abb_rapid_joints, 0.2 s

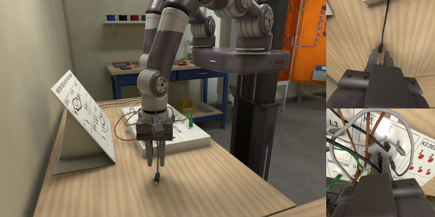R joints -29 62 0 105 2 12 -3, 403 0 896, 0 1 -100, 51 -86 -1, 12. L joints 21 69 3 81 0 26 -133, 492 358 881, 0 0 -100, -93 37 0, 23. Torso joints 835. Base. Camera 635 876 1210, -29 -90 -31, -95 32 -3
T_ROB_R: MoveAbsJ [-28.6,61.8,0.3,105.5,1.6,12.2,-3.4], vmax, fine, tool0;
T_ROB_R: g_MoveTo 11.7;
T_ROB_L: MoveAbsJ [21.4,68.6,3.4,81.5,0.1,26.3,-133.4], vmax, fine, tool0;
T_ROB_L: g_MoveTo 23.5;
Set_torso [834.9];
Set_base [0.0,0.0,0.0];

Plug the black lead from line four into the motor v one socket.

T_ROB_R: MoveAbsJ [-28.6,62.1,0.3,105.3,1.6,12.2,-3.4], vmax, fine, tool0;
T_ROB_R: g_MoveTo 0.0;
T_ROB_L: MoveAbsJ [21.5,68.5,3.4,81.5,0.3,26.3,-133.5], vmax, fine, tool0;
Set_base [0.1,-0.1,0.0];
